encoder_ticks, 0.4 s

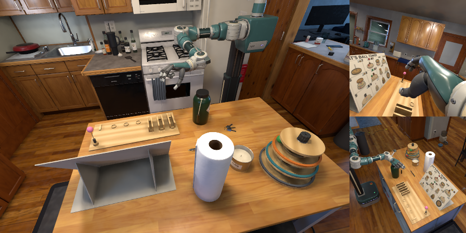R joints 88 98 -98 107 4 -77 121, 450 -666 297, 47 -57 -67, -3 -77 63, 60, tips 15 10 124, 24 85 125, 7 84 125, -10 40 66, -22 39 59. Torso joints 816. Base. Camera 1145 -761 667, -76 12 -64, 19 98 -4
3046,3163,934,3267,2095,1174,3425,60,15,10,124,24,85,125,7,84,125,-10,40,66,-22,39,59,816,0,0,2048

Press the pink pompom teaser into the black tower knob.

3046,3163,934,3268,2094,1174,3425,60,15,9,124,24,85,125,7,84,125,-10,40,66,-21,39,59,816,2,-83,2047
